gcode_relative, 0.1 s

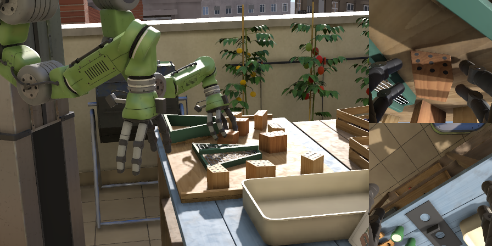R 397 -230 229, 0 0 -100, 0 100 0, 126, tips 18 -74 147, 18 74 147, -18 74 147, -18 -74 147. L 287 557 46, 38 -19 -90, 11 98 -16, 72, tips 18 44 146, 18 -44 146, -18 -44 146, -18 43 146. Base. Camera 951 -1197 613, -41 87 -27, 91 42 -3

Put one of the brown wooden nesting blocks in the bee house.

T2 G91 G1 X1.2 Y-0.1 Z-2.1 A0.0 B0.0 C0.0 S71.7
